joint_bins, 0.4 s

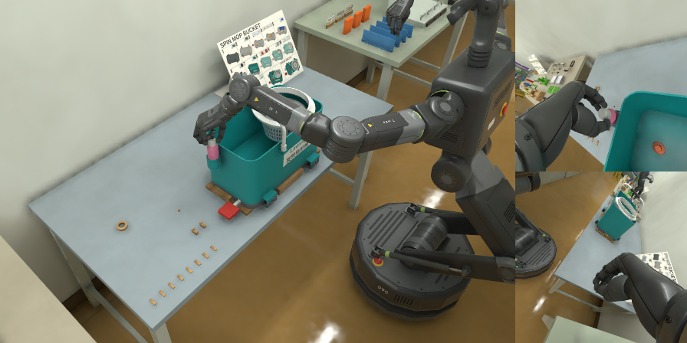R joints 114 69 -90 91 -52 87 119, 454 -322 987, 0 -1 -100, 6 100 -1, 0, tips 16 43 124, 24 52 125, 6 49 125, -10 42 60, -21 40 55. L joints 119 70 -100 63 69 -71 39, 554 647 970, 1 1 -100, -71 -71 -1, 23, tips 15 -28 124, 24 -65 126, 6 -66 125, -10 -40 66, -21 -39 59. Torso joints 194. Base. Camera -223 1315 1848, 47 -53 -71, -75 -66 0

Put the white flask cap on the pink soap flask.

128 128 128 128 128 128 128 0 128 128 128 128 128 128 128 128 128 128 128 128 128 128 128 128 128 128 128 128 128 128 10 128 128 128 128 130 128 128 132 128 128 128 128 128 128 128 128 128 128 128
